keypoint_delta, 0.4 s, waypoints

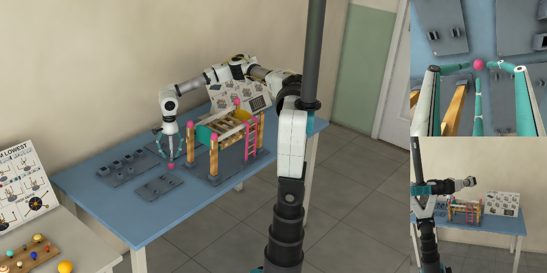R -159 1248 1860, 0 100 0, -15 0 99, 46, tips 0 -30 200, 25 15 200, -26 14 200. Base. Camera 1296, 0 52 85, 100 0 0

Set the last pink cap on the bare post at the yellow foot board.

R499540499500500504501500495i500500500m501500500 B500500500
